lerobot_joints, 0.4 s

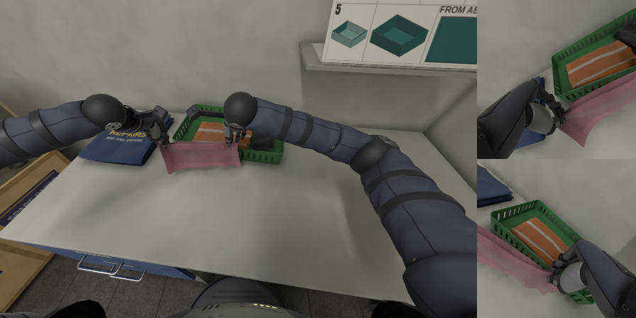R joints 76 16 -72 103 40 -93 77, 552 32 538, 6 9 -99, 100 3 6, 2, tips 16 32 125, 22 49 125, 8 49 125, -12 47 122, -28 49 109. L joints 91 64 -90 118 58 -66 64, 548 247 536, 6 -8 -99, -100 -3 -6, 3, tips 16 -32 125, 21 -49 125, 8 -50 125, -12 -47 122, -28 -49 109. Torso joints 633. Base. Head 0 49. Camera 129 0 923, 66 0 -75, 0 -100 0
{"right_j1.pos": 75.8, "right_j2.pos": 16.1, "right_j3.pos": -72.4, "right_j4.pos": 103.3, "right_j5.pos": 40.2, "right_j6.pos": -93.2, "right_j7.pos": 76.6, "right_grip.pos": 2, "right_thumb_x.pos": 16.1, "right_thumb_y.pos": 32.2, "right_thumb_z.pos": 124.7, "right_index_x.pos": 21.6, "right_index_y.pos": 49.1, "right_index_z.pos": 125.3, "right_middle_x.pos": 8.1, "right_middle_y.pos": 49.0, "right_middle_z.pos": 125.0, "right_ring_x.pos": -12.3, "right_ring_y.pos": 46.9, "right_ring_z.pos": 121.9, "right_little_x.pos": -27.9, "right_little_y.pos": 48.5, "right_little_z.pos": 109.4, "left_j1.pos": 90.9, "left_j2.pos": 64.1, "left_j3.pos": -89.6, "left_j4.pos": 117.7, "left_j5.pos": 58.3, "left_j6.pos": -65.6, "left_j7.pos": 63.8, "left_grip.pos": 3, "left_thumb_x.pos": 15.8, "left_thumb_y.pos": -31.5, "left_thumb_z.pos": 124.8, "left_index_x.pos": 21.0, "left_index_y.pos": -49.1, "left_index_z.pos": 125.2, "left_middle_x.pos": 8.4, "left_middle_y.pos": -50.3, "left_middle_z.pos": 125.2, "left_ring_x.pos": -12.4, "left_ring_y.pos": -46.9, "left_ring_z.pos": 121.6, "left_little_x.pos": -27.6, "left_little_y.pos": -48.8, "left_little_z.pos": 109.3, "t1.pos": 632.8, "forward.pos": 0.0, "left.pos": 0.0, "turn_left.pos": 0.0, "pan.pos": 0.1, "tilt.pos": 48.8}

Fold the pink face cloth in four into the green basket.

{"right_j1.pos": 75.9, "right_j2.pos": 16.2, "right_j3.pos": -72.3, "right_j4.pos": 102.4, "right_j5.pos": 39.8, "right_j6.pos": -92.4, "right_j7.pos": 75.9, "right_grip.pos": 0, "right_thumb_x.pos": 20.1, "right_thumb_y.pos": 73.1, "right_thumb_z.pos": 103.9, "right_index_x.pos": 18.0, "right_index_y.pos": 26.3, "right_index_z.pos": 112.9, "right_middle_x.pos": 5.2, "right_middle_y.pos": 38.9, "right_middle_z.pos": 119.6, "right_ring_x.pos": -12.3, "right_ring_y.pos": 47.7, "right_ring_z.pos": 121.9, "right_little_x.pos": -27.8, "right_little_y.pos": 49.3, "right_little_z.pos": 109.3, "left_j1.pos": 90.8, "left_j2.pos": 63.4, "left_j3.pos": -89.4, "left_j4.pos": 116.8, "left_j5.pos": 57.7, "left_j6.pos": -65.2, "left_j7.pos": 63.7, "left_grip.pos": 0, "left_thumb_x.pos": 20.4, "left_thumb_y.pos": -73.0, "left_thumb_z.pos": 103.7, "left_index_x.pos": 18.9, "left_index_y.pos": -28.0, "left_index_z.pos": 113.9, "left_middle_x.pos": 4.6, "left_middle_y.pos": -38.6, "left_middle_z.pos": 119.0, "left_ring_x.pos": -12.2, "left_ring_y.pos": -46.9, "left_ring_z.pos": 122.0, "left_little_x.pos": -27.5, "left_little_y.pos": -49.6, "left_little_z.pos": 109.2, "t1.pos": 632.8, "forward.pos": 0.1, "left.pos": 0.0, "turn_left.pos": 0.0, "pan.pos": 0.0, "tilt.pos": 48.8}
